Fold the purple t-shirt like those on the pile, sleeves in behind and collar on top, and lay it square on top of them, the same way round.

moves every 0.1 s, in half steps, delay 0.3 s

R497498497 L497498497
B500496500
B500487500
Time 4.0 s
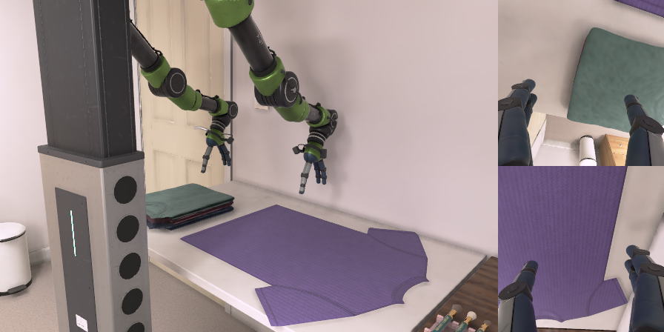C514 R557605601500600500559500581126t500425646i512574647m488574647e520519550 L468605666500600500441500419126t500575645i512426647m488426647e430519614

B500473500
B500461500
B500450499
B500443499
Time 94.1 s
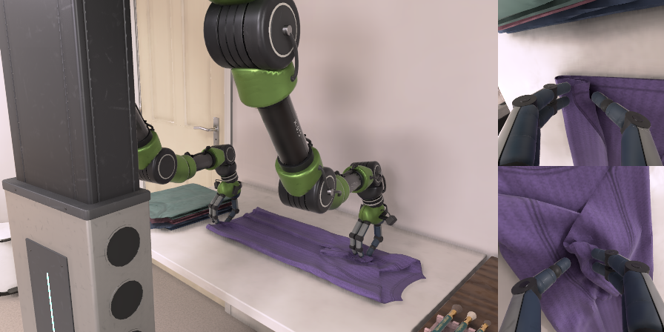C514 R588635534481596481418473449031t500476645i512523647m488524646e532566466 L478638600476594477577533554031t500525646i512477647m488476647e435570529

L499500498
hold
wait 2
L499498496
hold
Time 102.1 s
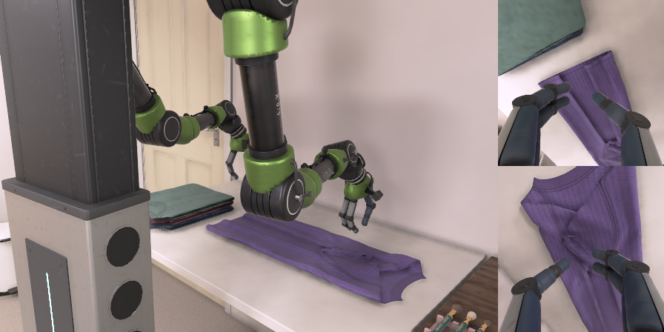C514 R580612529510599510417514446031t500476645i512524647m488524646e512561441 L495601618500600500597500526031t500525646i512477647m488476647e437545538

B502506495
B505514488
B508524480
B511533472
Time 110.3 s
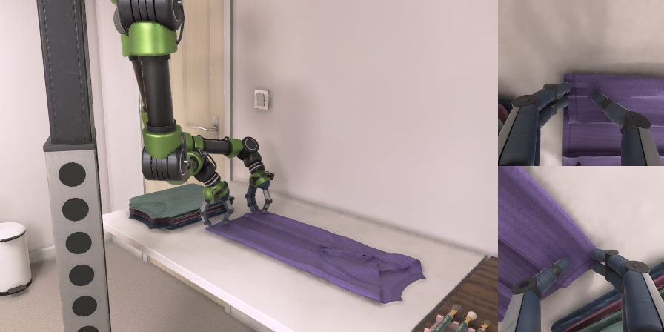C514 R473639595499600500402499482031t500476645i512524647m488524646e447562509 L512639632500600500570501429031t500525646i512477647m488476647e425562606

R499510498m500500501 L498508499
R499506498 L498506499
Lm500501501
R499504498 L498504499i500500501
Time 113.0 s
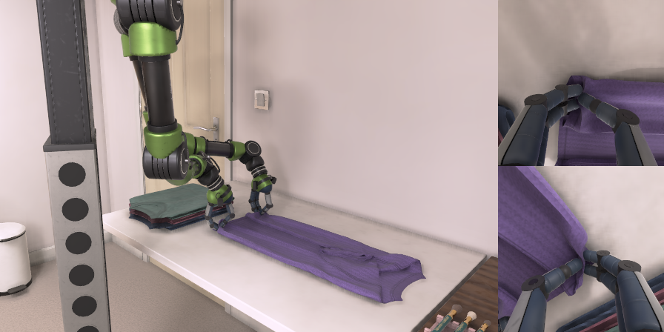C514 R476642595499600500402499482000t500493640i512511644m488509643e448562510 L514642630499600501570501429000t500504640i512493643m488493643e427562606

Rt500517491
hold
Ri500484493 Lm500515493
Rm500485494
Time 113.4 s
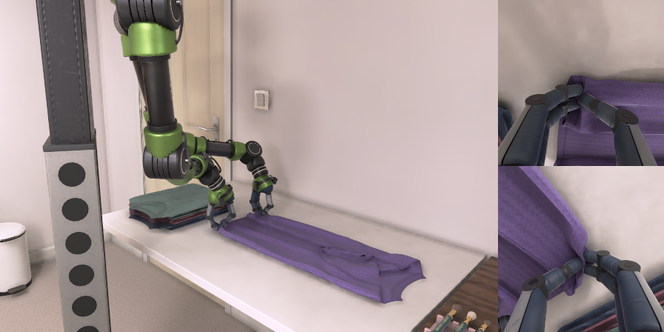C514 R477642596499600500402499482000t500493641i512511644m488509643e448562511 L515642629499600501570501429000t500504640i512494643m488493643e428561606

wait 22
R501498496 L501498496
R503490495 L501490496
R504482493502502499500 L502482493
R504476493 L504474493i500515493
R506472490 L506470492t500485492
R506468490500502500500 L506468490
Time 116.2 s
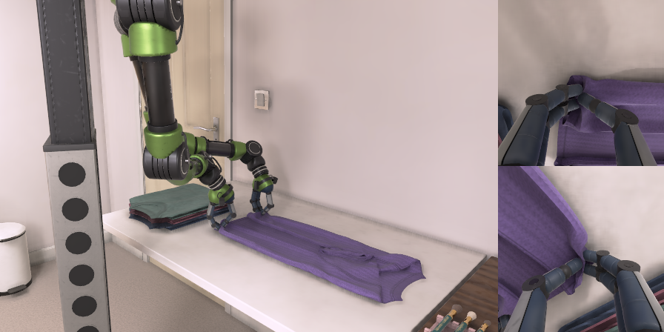C514 R478641595499600500402499482000t500493641i512510644m488509644e448562510 L515641629499600501570501429000t500504640i512494644m488494644e428562606

R507464490501502502500 L506464490
R509460489m500485493 L507460490
R511456488500504500500i500484493 L509456489m500515493
R511454487 L513452486502500501500
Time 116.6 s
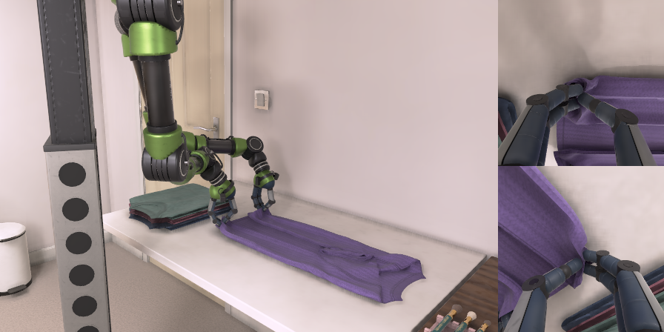C514 R479637594499600501401499483000t500493641i512510644m488509644e448562508 L516636627499600501570501428000t500504640i512494644m488494644e427562606

R512450484502504499500 L514448484
R514446484 L513446482
R515444481502502501500t500518490 L513444482t500484491
R517442481501502502500 L515442481
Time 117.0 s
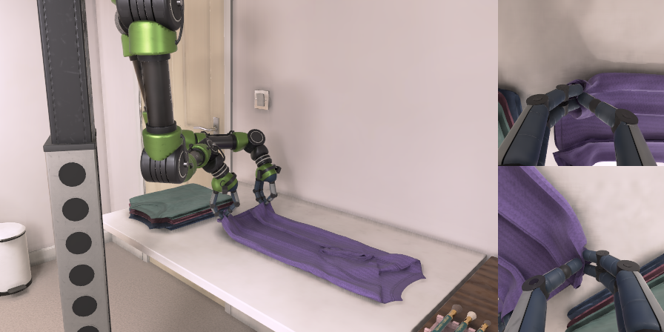C514 R481629592499600501401499485000t500493641i512510644m488509644e448563505 L518629626499600501570502429000t500504640i512494644m488494644e427562605

R517444481 L517442481501500502500
R517444481500502500500 L517442481
R519446480500502500500 L517444481
R519446478500504500500 L519444478
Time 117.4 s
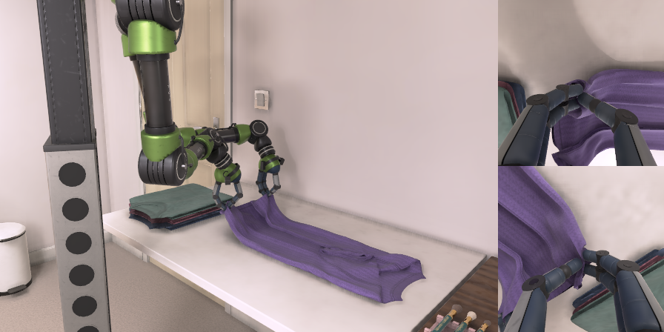C514 R484620589498600502401498486000t500493641i512510644m488509644e448563502 L520620623499600502570502429000t500504640i512494644m488494644e428562605

R520446476501504502500 L521446477502500501500
R521446473 L522446475
R523446473501502502500 L523446473
R525446472502502501500 L523446473501500502500
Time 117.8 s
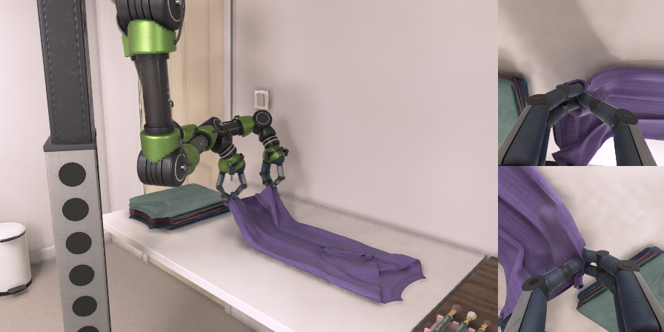C514 R487611586497600503401498488000t500493641i512510644m488509644e447563500 L524610620498600502570503429000t500504640i512494644m488494644e430561605

R525446472 L525446472
R527446471502502501500 L525446472502500501500
R529446469501502502500 L529444469502500501500
R527448470501502502500 L526448468
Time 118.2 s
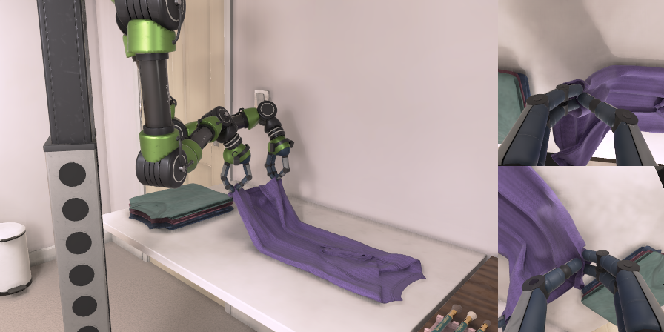C514 R491602582496600504401497489000t500493641i512510644m488509644e447563498 L528602615497600504570505429000t500504640i512494644m488494644e434560605

R521464477 L521462477501500502500
L509480487
R501494496
hold
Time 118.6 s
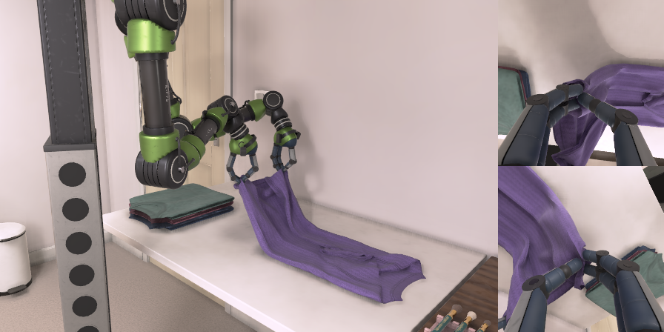C514 R495594577495600505401496490000t500493641i512510644m488509644e447563498 L532594611496600505570506429000t500504640i512494644m488494644e440558604

hold
hold
hold
hold
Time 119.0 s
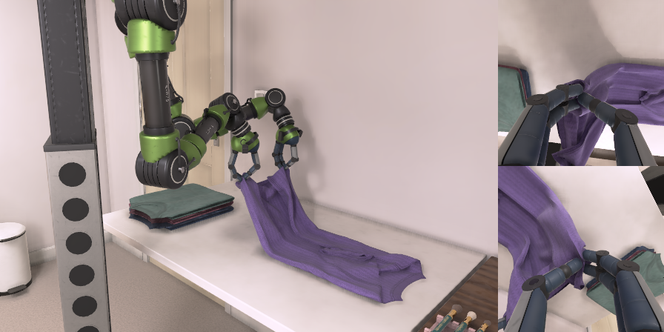C514 R497591576495600505401495490000t500493641i512510644m488509644e448563498 L533591610495600505570507429000t500504640i512494644m488494644e442558604

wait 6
B501498500
B504490500
B510478500
B516465500
B522454500
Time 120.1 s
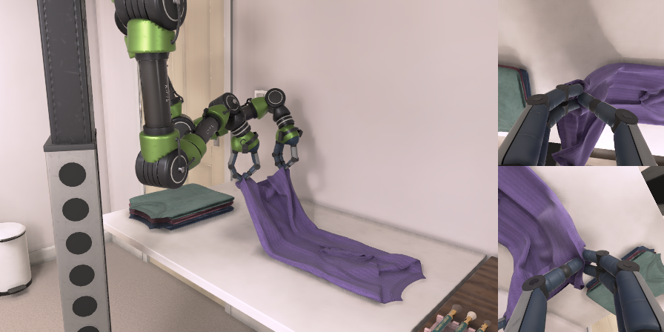C514 R497591576495600505401496490000t500493641i512510644m488509644e448563497 L534591609495600504570506429000t500504640i512494644m488494644e442558604

B525447500
B527443500
B526443500
B525447500
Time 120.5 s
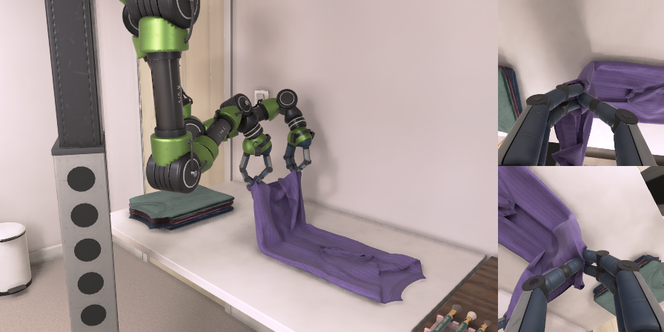C514 R509591563495600505401496490000t500493641i512510644m488509644e458563487 L545591597495600504570506429000t500504640i512494644m488494644e452558593

B522454500
B517463500
B511475500
B506488500
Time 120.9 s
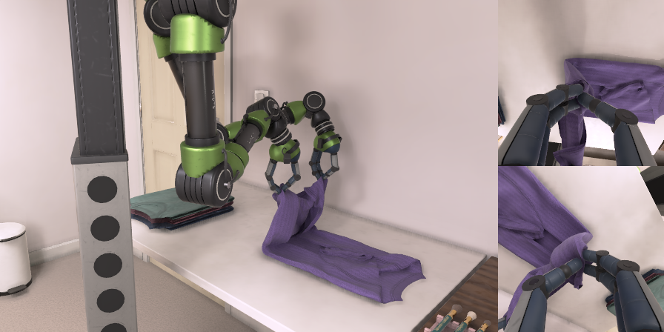C514 R527591544495600505401495490000t500493641i512510644m488509644e476563468 L564591578495600505570507429000t500504640i512494644m488494644e470558575

hold
hold
hold
hold
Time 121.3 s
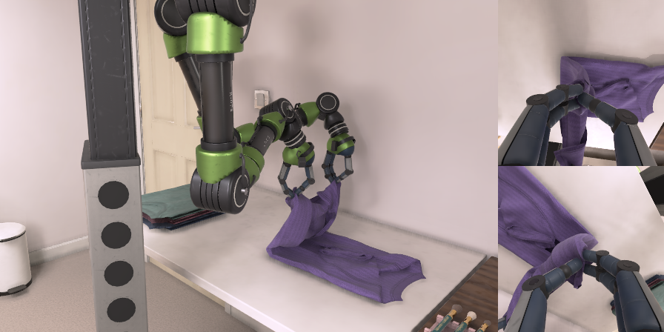C514 R534591536495600505401495490000t500493641i512510644m488509644e485563459 L571591570495600505570507429000t500504640i512494644m488494644e479558566

hold
hold
hold
hold
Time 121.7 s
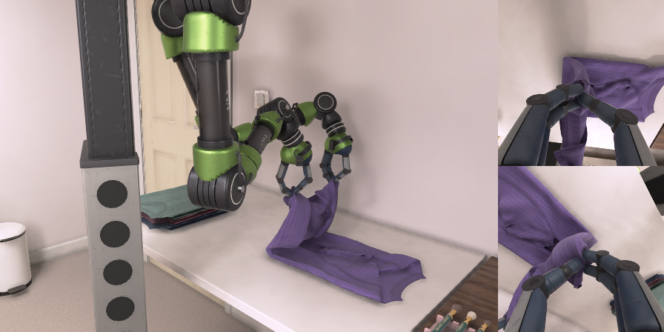C514 R533591538495600504401496490000t500493641i512510644m488509644e485563459 L570591572495600504570506429000t500504640i512494644m488494644e479558566

R496498501
hold
hold
hold
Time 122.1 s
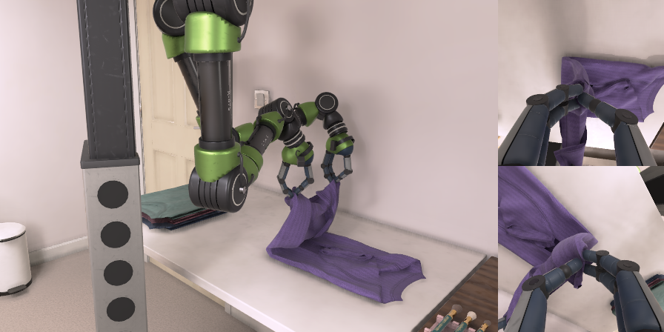C514 R534591537495600505401495490000t500493641i512510644m488509644e485563459 L571591571495600505570507429000t500504640i512494644m488494644e479558566

hold
B501498500
B505490500
B512478500
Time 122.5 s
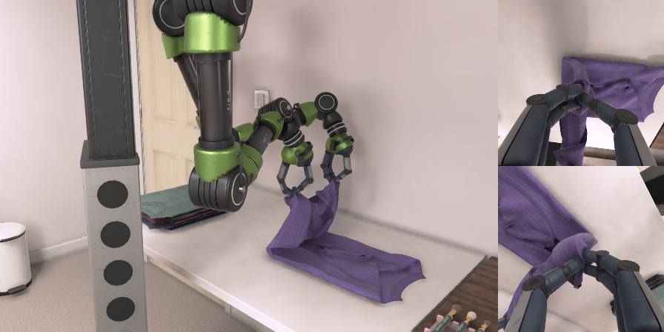C514 R534591538495600505401495490000t500493641i512510644m488509644e485563459 L570591571495600505570507429000t500504640i512494644m488494644e479558566

B520465500
B525455500
B528449500
B528449500
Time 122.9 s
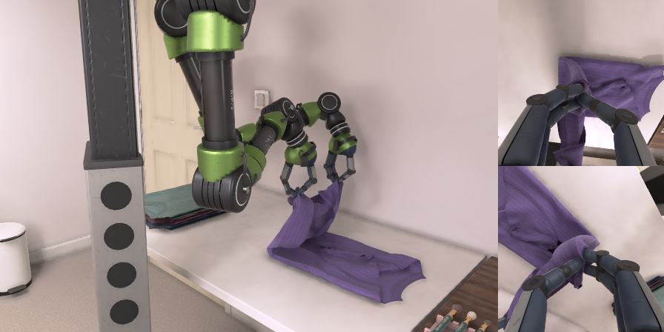C514 R538591534496600504401496490000t500493641i512510644m488509644e488563456 L574591568496600504570506429000t500504640i512494644m488494644e483558563

B525454500
B520463500
B513476500
B506490500
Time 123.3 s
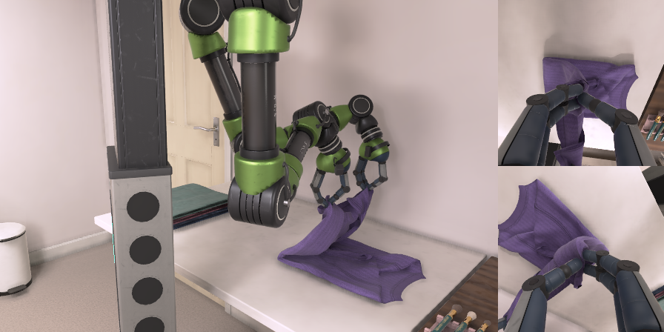C514 R555592518495600505401495490000t500493641i512510644m488509644e505563441 L592591552495600505570507429000t500504640i512494644m488494644e500558547

hold
hold
hold
hold
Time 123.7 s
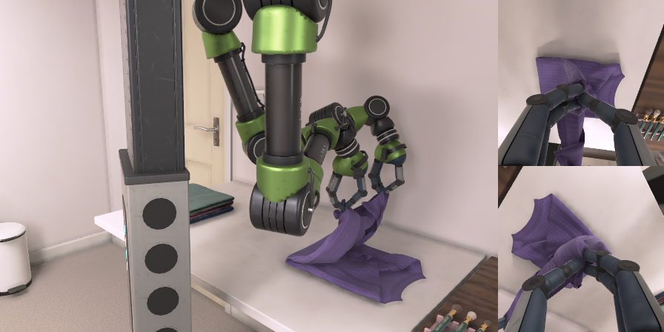C514 R564591510495600505401495490000t500493641i512510644m488509644e515563432 L601591543495600505570507429000t500504640i512494644m488494644e509558538

hold
hold
hold
hold
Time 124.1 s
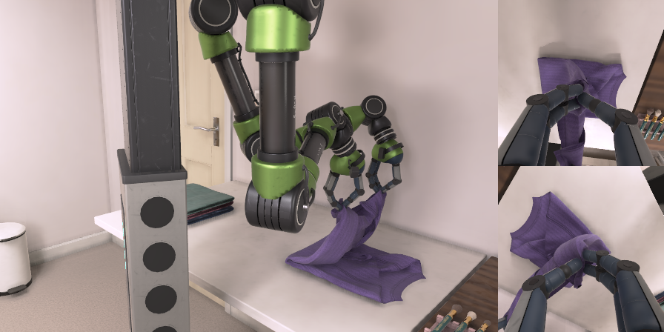C514 R563591511495600505401496490000t500493641i512510644m488509644e514563432 L600591545495600504570507429000t500504640i512494644m488494644e509558539

hold
hold
hold
R509512489502502501500 L507510490502500501500
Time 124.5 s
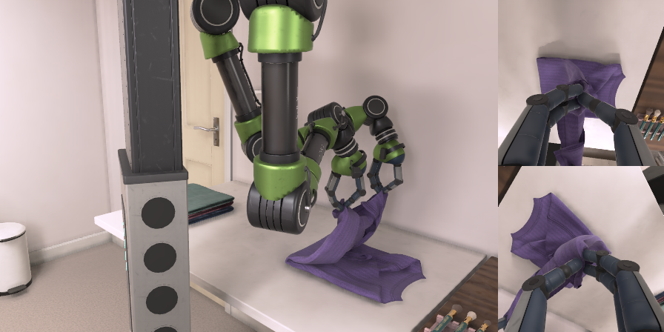C514 R564591510495600505401495490000t500493641i512510644m488509644e514563432 L600591544495600505570507429000t500504640i512494644m488494644e509558539

R517522481 L515522481
R521532473503504503500 L522532475503500503500
R523536471503504503500 L522536475503500503500
R523538473505504505500 L522536475505500505500
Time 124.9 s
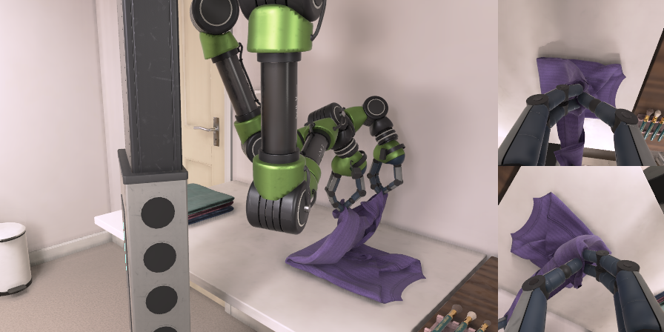C514 R564592510495600505401495490000t500493641i512510644m488509644e514563432 L600592544495600505570507429000t500504640i512494644m488494644e509558539

R522538475505504505500 L522538475505500505500
R522538475505504505500 L520538476505500505500
R522538475505504505500 L521538477505500505500
R520540476505504505500 L519538478505500505500
